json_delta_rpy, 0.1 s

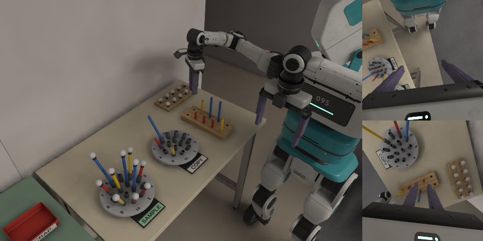R 272 -526 217, 4 2 -100, -41 -91 -3, 30. L 371 -29 357, 0 0 -100, 0 100 0, 128. Base. Camera 1049 285 988, -50 -57 -65, -75 66 0

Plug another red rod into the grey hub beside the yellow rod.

{"right": {"position": {"x": -3.7, "y": 0.7, "z": -9.8}, "rotation": {"roll": -0.1, "pitch": 0.6, "yaw": -0.6}}}
